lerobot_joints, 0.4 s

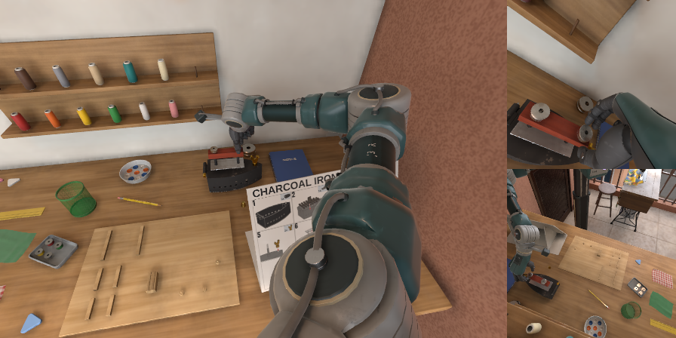R joints 57 88 -73 90 51 -61 76, 461 -603 180, -2 0 -100, 50 -86 -1, 33, tips 15 23 124, 24 71 125, 7 71 125, -10 40 65, -21 39 59. Torso joints 780. Base. Head -60 45. Camera 93 -77 704, 36 -61 -71, -86 -51 0
{"j1.pos": 56.6, "j2.pos": 87.6, "j3.pos": -72.6, "j4.pos": 89.5, "j5.pos": 51.3, "j6.pos": -61.4, "j7.pos": 76.0, "grip.pos": 35, "thumb_x.pos": 15.1, "thumb_y.pos": 22.7, "thumb_z.pos": 124.0, "index_x.pos": 23.7, "index_y.pos": 70.6, "index_z.pos": 124.7, "middle_x.pos": 6.8, "middle_y.pos": 71.4, "middle_z.pos": 124.8, "ring_x.pos": -9.8, "ring_y.pos": 40.3, "ring_z.pos": 65.5, "little_x.pos": -21.5, "little_y.pos": 39.5, "little_z.pos": 59.1, "t1.pos": 780.2, "forward.pos": 0.0, "left.pos": 0.0, "turn_left.pos": 0.0, "pan.pos": -59.6, "tilt.pos": 44.6}

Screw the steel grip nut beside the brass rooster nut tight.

{"j1.pos": 53.5, "j2.pos": 92.7, "j3.pos": -73.1, "j4.pos": 84.4, "j5.pos": 79.1, "j6.pos": -36.4, "j7.pos": 22.7, "grip.pos": 35, "thumb_x.pos": 15.3, "thumb_y.pos": 22.8, "thumb_z.pos": 124.0, "index_x.pos": 23.7, "index_y.pos": 70.6, "index_z.pos": 124.7, "middle_x.pos": 6.8, "middle_y.pos": 70.7, "middle_z.pos": 124.8, "ring_x.pos": -9.8, "ring_y.pos": 40.4, "ring_z.pos": 65.0, "little_x.pos": -20.9, "little_y.pos": 39.5, "little_z.pos": 58.6, "t1.pos": 780.2, "forward.pos": 0.0, "left.pos": 0.0, "turn_left.pos": 0.0, "pan.pos": -59.5, "tilt.pos": 44.7}
